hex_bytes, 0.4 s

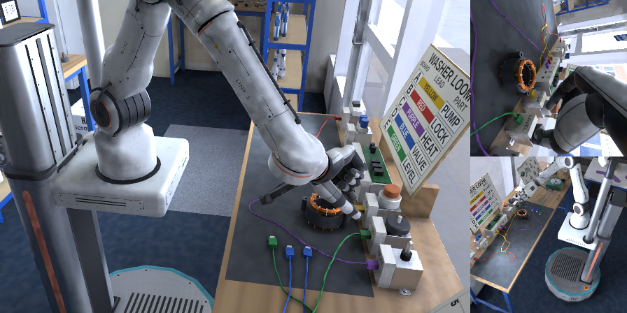R 293 562 719, 68 73 -5, 10 -3 99, 27, tips 21 33 176, 21 100 178, 9 61 105, -14 57 94, -30 55 85. Base. Camera 1555, 1 52 85, 100 -3 0

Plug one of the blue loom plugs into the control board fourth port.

8007EA804800800800CF18008008008008008008008008008008008008008008007E8340806
